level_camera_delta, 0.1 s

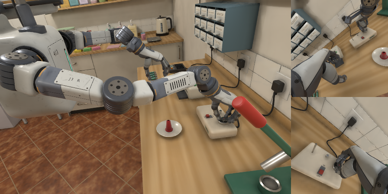R 244 429 536, 2 100 1, 100 -2 6, 16, tips 16 30 124, 21 60 125, 4 64 125, -12 57 122, -27 59 109. L 16 320 736, 6 100 0, -100 6 -7, 55, tips 15 -12 124, 21 -82 125, 4 -82 125, -13 -83 122, -27 -84 109. Camera 493, -6 50 87, 99 12 0

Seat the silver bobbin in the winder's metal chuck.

R500500500500500500515t500489500i500512500m500511500r500512500l500513500 L500500500500500500501t499501500i500499500m500500500r500501500l500500500
